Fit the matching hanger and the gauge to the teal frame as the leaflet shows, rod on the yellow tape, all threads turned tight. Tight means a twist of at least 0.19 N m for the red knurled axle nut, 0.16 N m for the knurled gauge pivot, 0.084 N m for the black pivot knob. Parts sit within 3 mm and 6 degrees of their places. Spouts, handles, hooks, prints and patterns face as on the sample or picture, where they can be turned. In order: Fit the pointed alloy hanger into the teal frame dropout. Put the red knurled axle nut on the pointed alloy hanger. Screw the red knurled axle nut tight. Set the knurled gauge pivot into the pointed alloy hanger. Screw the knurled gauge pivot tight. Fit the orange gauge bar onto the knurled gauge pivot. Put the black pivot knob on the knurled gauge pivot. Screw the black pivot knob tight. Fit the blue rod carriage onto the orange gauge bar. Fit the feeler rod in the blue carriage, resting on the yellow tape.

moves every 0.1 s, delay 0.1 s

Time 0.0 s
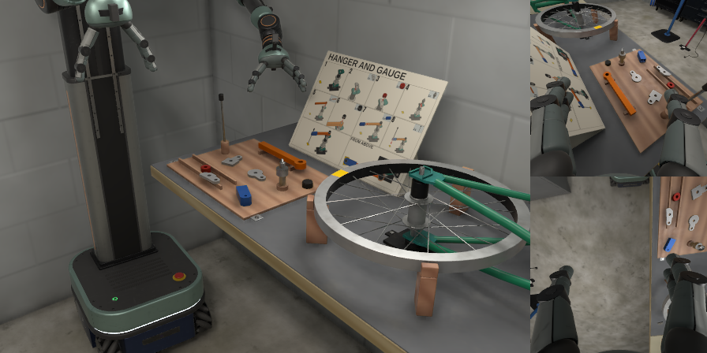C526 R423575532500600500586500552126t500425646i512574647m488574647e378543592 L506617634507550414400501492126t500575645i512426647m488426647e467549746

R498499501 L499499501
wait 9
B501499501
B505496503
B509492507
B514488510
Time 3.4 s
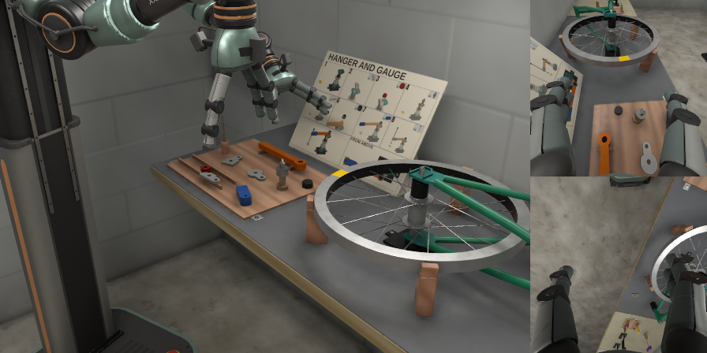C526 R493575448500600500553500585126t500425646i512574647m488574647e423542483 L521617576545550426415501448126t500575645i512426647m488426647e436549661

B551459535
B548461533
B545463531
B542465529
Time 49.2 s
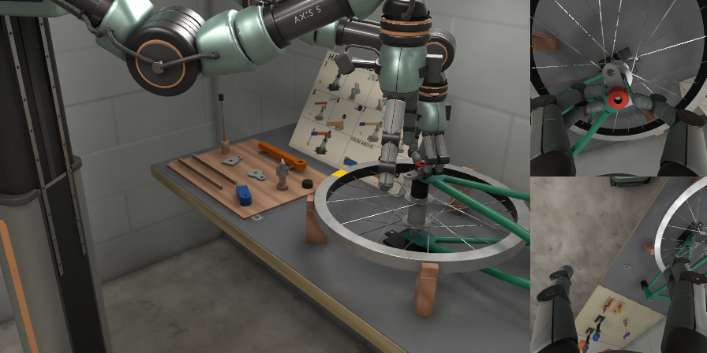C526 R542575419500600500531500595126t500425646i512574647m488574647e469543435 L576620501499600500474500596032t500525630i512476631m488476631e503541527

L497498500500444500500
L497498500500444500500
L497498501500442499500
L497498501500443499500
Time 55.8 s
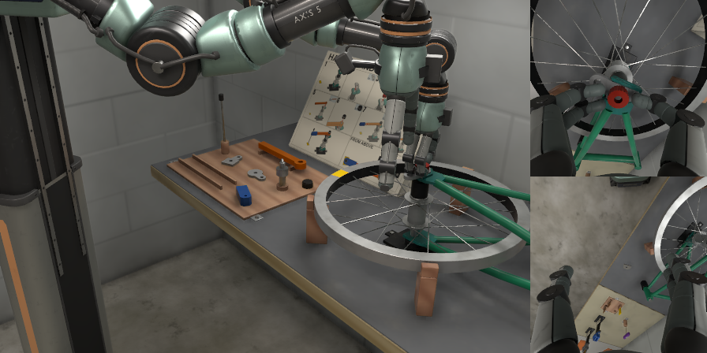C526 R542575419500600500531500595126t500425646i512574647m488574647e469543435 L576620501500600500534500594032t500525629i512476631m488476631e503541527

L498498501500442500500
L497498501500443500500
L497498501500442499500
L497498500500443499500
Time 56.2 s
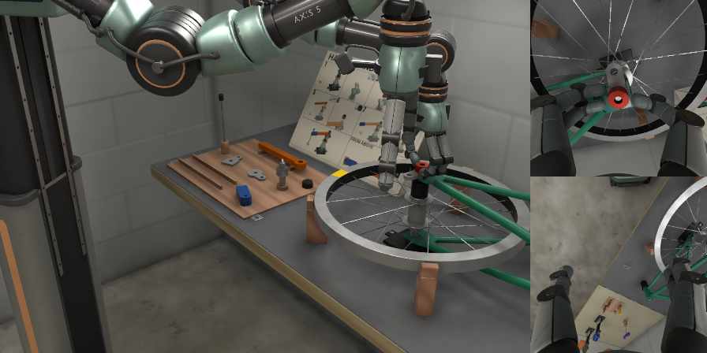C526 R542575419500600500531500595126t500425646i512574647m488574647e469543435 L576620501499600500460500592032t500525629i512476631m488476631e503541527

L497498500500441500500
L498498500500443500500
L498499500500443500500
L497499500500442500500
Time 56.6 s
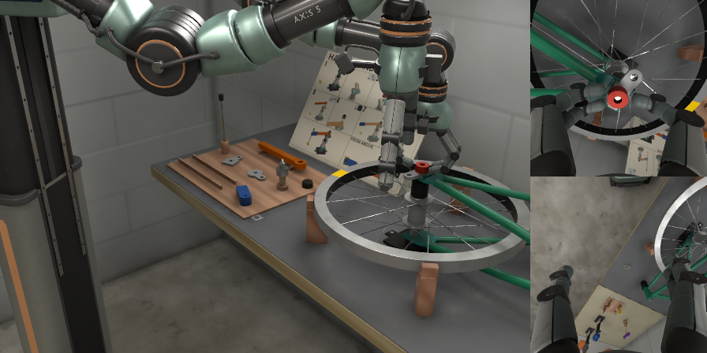C526 R542575419500600500531500595126t500425646i512574647m488574647e469543435 L575620500500600500402500521032t500525629i512476631m488476631e503541527

L497498500500441500500
L498498501500443500500
L498498501500442500500
L498498501500442499500
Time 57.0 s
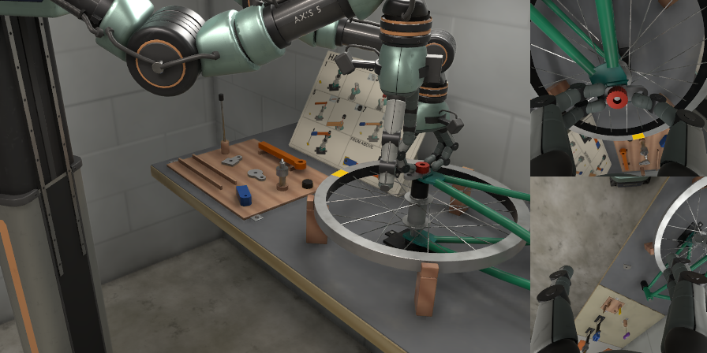C526 R542575419500600500531500595126t500425646i512574647m488574647e469543435 L575620500499600500414499448032t500525629i512476631m488476631e503541527

L498498500500442499500
L498498500500442500500
L498498500500443500500
L498498501500443500500t500494500i500505499m500505499
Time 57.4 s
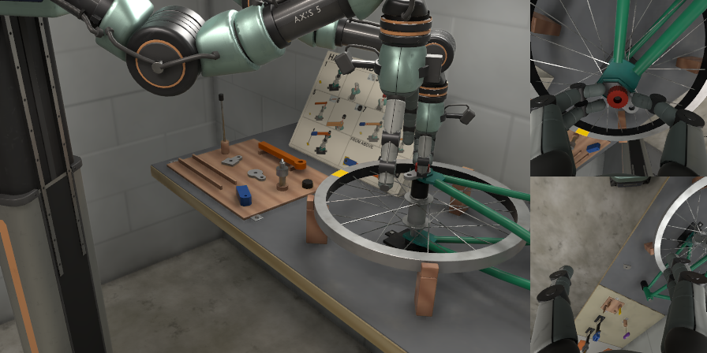C526 R542575419500600500531500595126t500425646i512574647m488574647e469543435 L576620500500600500484500401032t500525629i512476631m488476631e503541527

L498498501500442500500t500493500
L498498501500446500500i500505500m500505500
L498498501500466500500i500505500m500505500
L497498501500488500500t500503500i500505500m500505500
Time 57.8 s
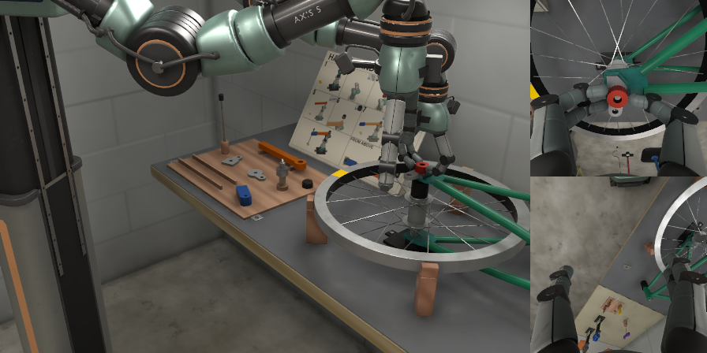C526 R542575419500600500531500595126t500425646i512574647m488574647e469543435 L576620500500600500562500421023t500520629i512480630m488480630e503541527

Li500501500m500505500
L498498501500504500500t500498498i500503499m500502499
L498498501500523500500t500489495i500508496m500507496
L498498500500543500500t500486493i500511494m500510494
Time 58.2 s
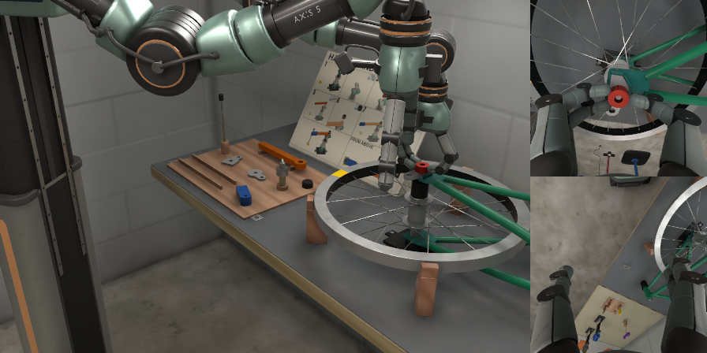C526 R542575419500600500531500595126t500425646i512574647m488574647e469543435 L576620500499600500568500427021t500522629i512482631m488484631e503541527

L498498500500552500500
L498498500500555499500t500487493i500512494m500512494
L498498500499554499500t500485492i500514493m500513493
L498498500499555500500t500484491i500515492m500515492
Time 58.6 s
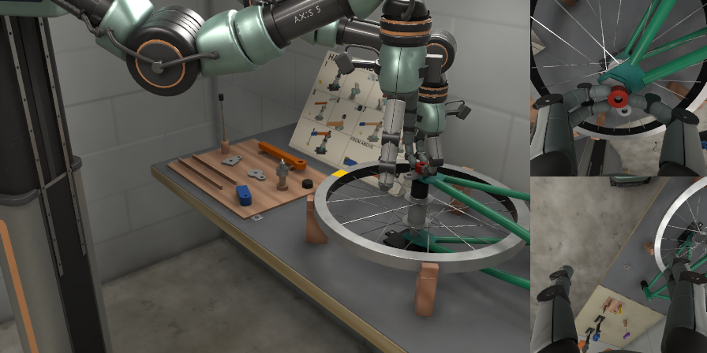C526 R542575419500600500531500595126t500425646i512574647m488574647e469543435 L576620500500600500495500400018t500519629i512483630m488484630e503541527

L498498500500555500500t500482489i500517491m500516491
L497498500500553500500
L497498500500554500500
L497498500499555500500
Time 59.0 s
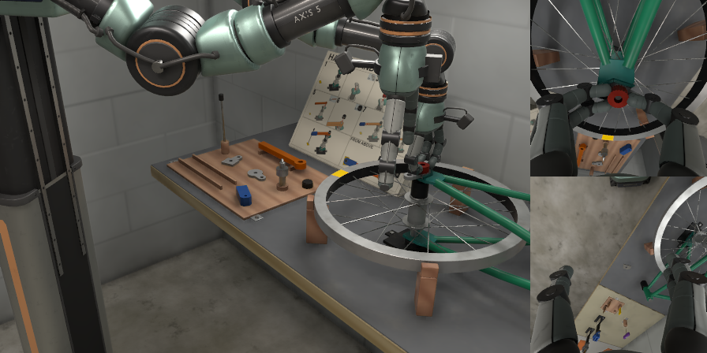C526 R542575419500600500531500595126t500425646i512574647m488574647e469543435 L575620501500600500424500434018t500519629i512483631m488484631e502542527

L497498500499554500500
L497498500500555501500
L497498500500553501500
L497498500500553500500
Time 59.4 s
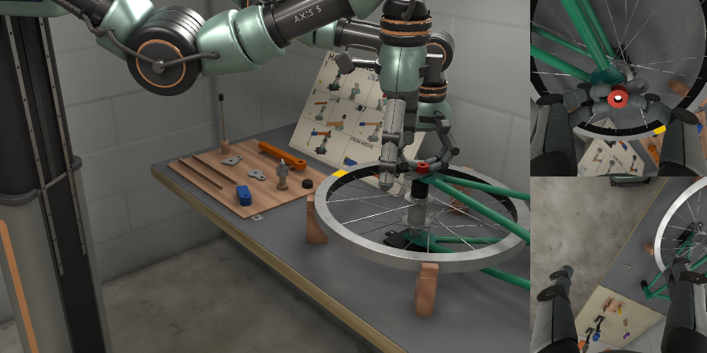C526 R542575419500600500531500595126t500425646i512574647m488574647e469543435 L576620501500600500400500499018t500519629i512483631m488484631e502542527

L497498500500555500500t500484491i500515492m500515492
L497498500500552500500t500482489i500517491m500516491
L497498500500542500500
L496498500500531500500
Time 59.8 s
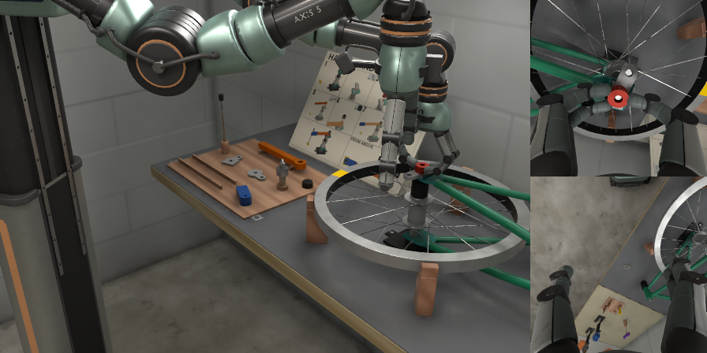C526 R542575419500600500531500595126t500425646i512574647m488574647e469543435 L576620501500600500428500570018t500519629i512483631m488484631e502542528

L496498500501525500500
L496498500501524501500
L496498500500524501500
L495499500500523500500
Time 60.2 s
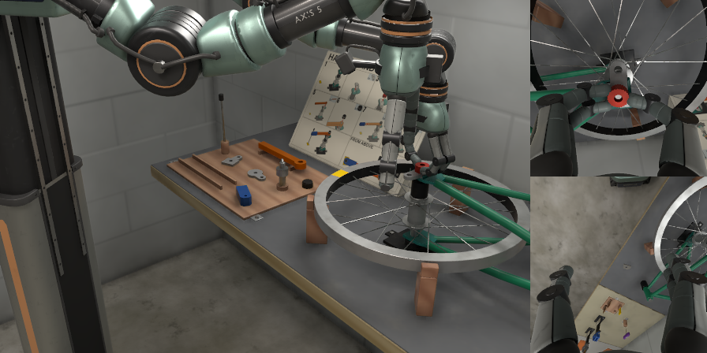C526 R543575419500600500531500595126t500425646i512574647m488574647e469543435 L576620501500600500461500592018t500519629i512482631m488485631e503541528

L494498500501515500500
Li500519490
L493498500500502501500
hold
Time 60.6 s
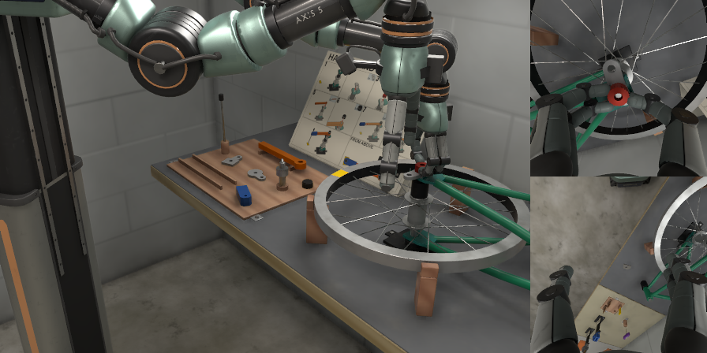C526 R543575419499600500531500595126t500425646i512574647m488574647e468543435 L577620501500600500482500598017t500519629i512482631m488487631e503541528

hold
Lt500486492i500515492m500509494
Lt500495498i500506498m500503498
Lt500501500i500499500m500499500
Lt500502500i500498500m500498500
Lt500504500i500497500m500496500
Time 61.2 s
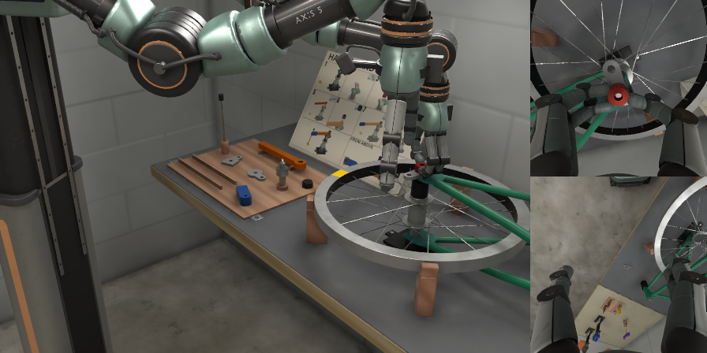C526 R543575419500600500531500595126t500425646i512574647m488574647e468543435 L577620501500600500482500598019t500520630i512481632m488486631e503541528

Lt500504500i500496500m500496500
Lt500509499i500493499m500487499
Lt500506500m500487499
L498499501m500490499
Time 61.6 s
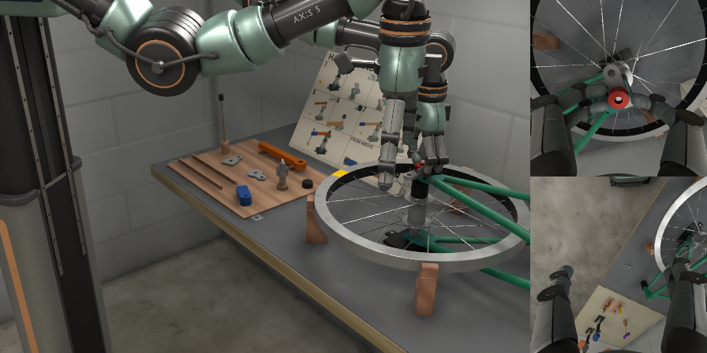C526 R542575419500600500531500595126t500425646i512574647m488574647e468543435 L575620500499600500483500599032t500526629i512476631m488478631e503541528

Lm500497500
Lt500499500m500501500
Lt500499500
hold
L497494501
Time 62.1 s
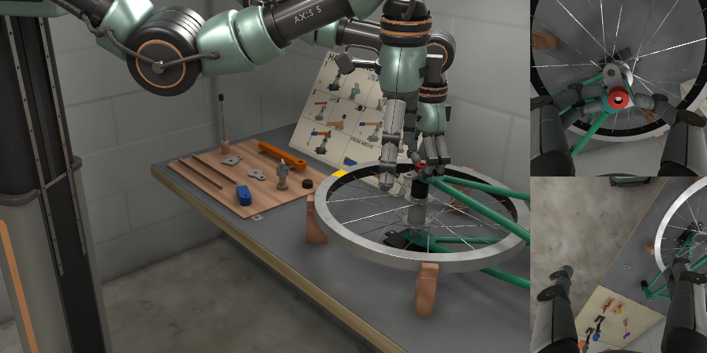C526 R542575419500600500531500595126t500425646i512574647m488574647e469543435 L576620501499600500483500598038t500528629i512473631m488473630e503541527

L497489501
L497482501
L498478501
L498481500
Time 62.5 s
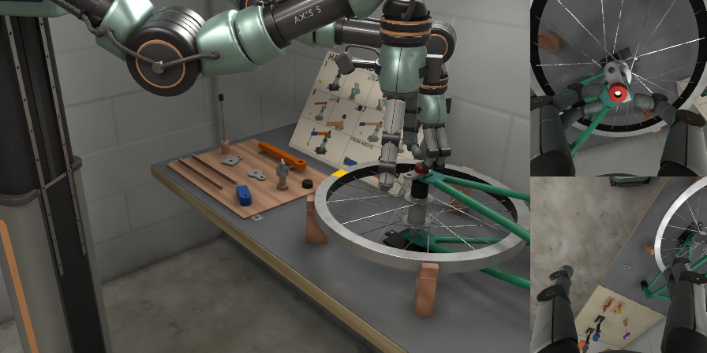C526 R542575419500600500531500595126t500425646i512574647m488574647e469543435 L575615501500600500483500598037t500527630i512473631m488473630e501543528

L498487500
hold
hold
L498498501
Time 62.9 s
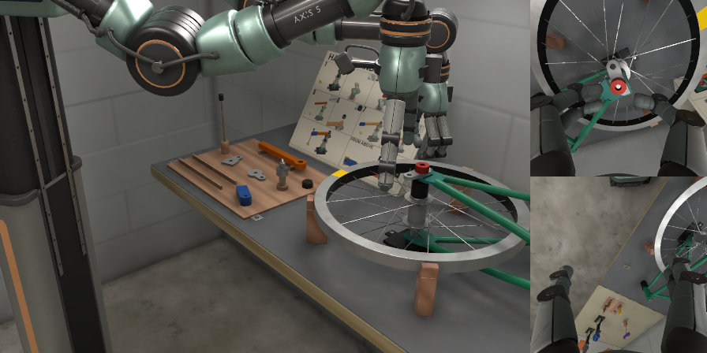C526 R542575419500600500531500595126t500425646i512574647m488574647e469543435 L575611501499600500483500598037t500527630i512473631m488473630e500544528

hold
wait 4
L498498501
hold
hold
